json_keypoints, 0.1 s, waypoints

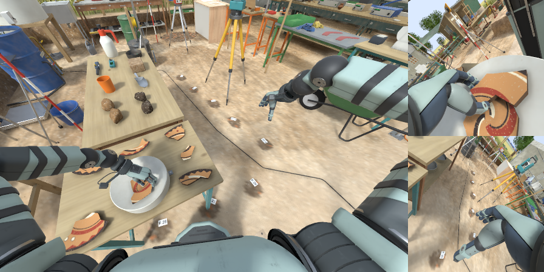R 546 -319 1094, -8 8 -99, 100 -4 -8, 81, tips 13 -10 103, 18 89 104, 3 90 105, -11 90 102. L 362 223 871, -18 -11 -98, 12 98 -13, 36, tips 12 -15 104, 20 -64 105, 5 -62 105, -9 -35 49. Base. Head -6 52. Camera 129 -8 1492, 61 -6 -79, -10 -99 0
{"right": {"points": [554.9, -327.8, 1212.8, 495.6, -316.8, 1097.5, 595.8, -320.5, 1089.5], "thumb": [12.5, -10.4, 103.3], "index": [17.8, 89.0, 104.3], "middle": [3.3, 89.6, 105.3], "ring": [-10.5, 89.9, 102.2]}, "left": {"points": [384.0, 236.3, 988.6, 365.8, 250.1, 867.5, 359.1, 195.5, 875.0], "thumb": [12.2, -15.3, 104.1], "index": [20.2, -64.4, 105.5], "middle": [5.0, -62.3, 105.1], "ring": [-8.9, -34.9, 48.8]}, "base": [0.0, 0.0, 0.000], "head": [-0.103, 0.906]}

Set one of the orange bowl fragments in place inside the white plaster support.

{"right": {"points": [554.5, -327.4, 1213.1, 495.2, -316.4, 1097.8, 595.4, -320.0, 1089.8]}, "left": {"points": [378.1, 237.8, 989.2, 348.5, 240.0, 871.1, 331.4, 203.9, 882.0], "thumb": [13.4, -22.0, 103.5], "index": [19.9, -62.8, 105.0], "middle": [4.9, -59.7, 104.5], "ring": [-8.9, -34.9, 48.7]}, "base": [-0.6, -0.1, 0.000], "head": [-0.101, 0.904]}
